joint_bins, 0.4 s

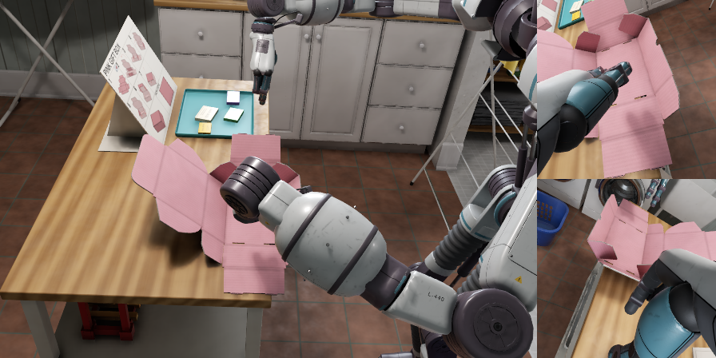R joints 61 64 -51 102 96 -77 -50, 600 -340 1027, -3 -14 -99, 17 98 -14, 29, tips 21 24 153, 22 92 155, 8 54 93. L joints 47 44 -32 100 79 -93 -39, 599 251 966, -18 16 -97, -20 96 19, 35, tips 73 -128 91, 37 -177 119, 6 -189 126. Torso joints 550. Base. Camera 646 1052 1772, -4 -79 -61, -100 1 6

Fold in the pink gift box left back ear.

133 114 124 134 128 132 136 53 128 127 128 128 126 128 128 129 128 134 133 133 92 137 134 44 74 128 128 128 128 128 128 128 128 128 128 128 128 128
